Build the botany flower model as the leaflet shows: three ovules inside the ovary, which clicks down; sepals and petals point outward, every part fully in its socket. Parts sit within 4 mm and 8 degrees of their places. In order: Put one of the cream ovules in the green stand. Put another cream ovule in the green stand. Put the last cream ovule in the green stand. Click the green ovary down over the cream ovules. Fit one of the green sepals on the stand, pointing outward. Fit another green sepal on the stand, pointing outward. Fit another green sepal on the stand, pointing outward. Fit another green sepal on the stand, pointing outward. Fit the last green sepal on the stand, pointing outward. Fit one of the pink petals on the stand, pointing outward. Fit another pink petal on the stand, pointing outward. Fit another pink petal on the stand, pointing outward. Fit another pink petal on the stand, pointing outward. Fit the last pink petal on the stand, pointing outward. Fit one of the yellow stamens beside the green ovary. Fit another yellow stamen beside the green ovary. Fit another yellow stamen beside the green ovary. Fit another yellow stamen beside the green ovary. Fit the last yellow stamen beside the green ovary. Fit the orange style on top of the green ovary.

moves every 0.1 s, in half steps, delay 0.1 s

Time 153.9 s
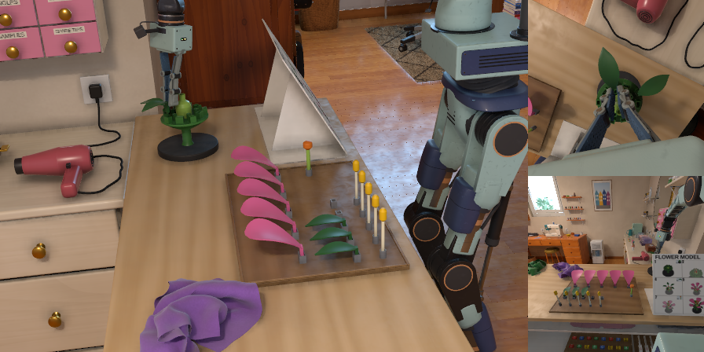C525 R434647689489599490428499569008e527556687

hold
hold
hold
hold
R499502497
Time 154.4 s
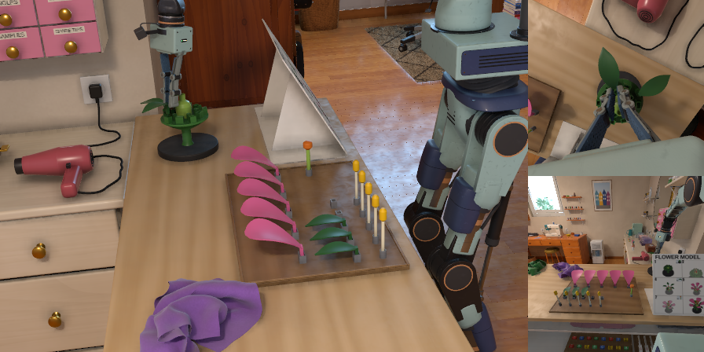C525 R434647689489599490428499569008e527556687

R500506496
R500510496
R501510498
R500510500
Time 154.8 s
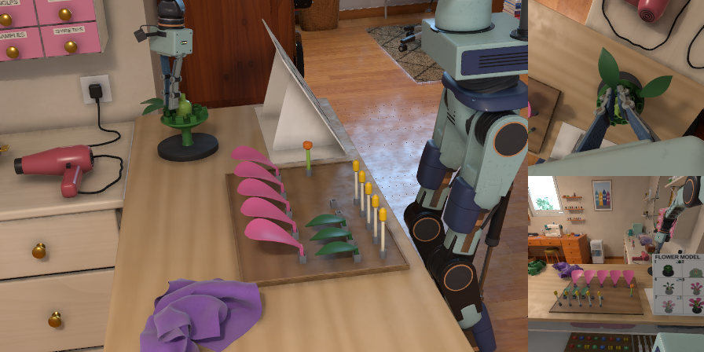C525 R434649688489599490428499569008e526557687

R500510500
R500512500
R500512500
R500512500
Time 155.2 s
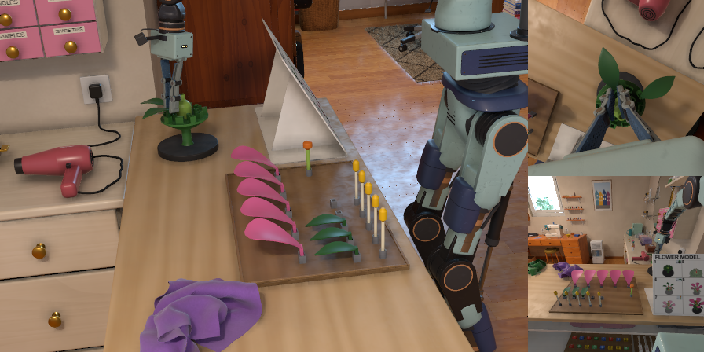C525 R434651688489599490428499569008e526558687

R500512500
hold
hold
R501502498500500500510
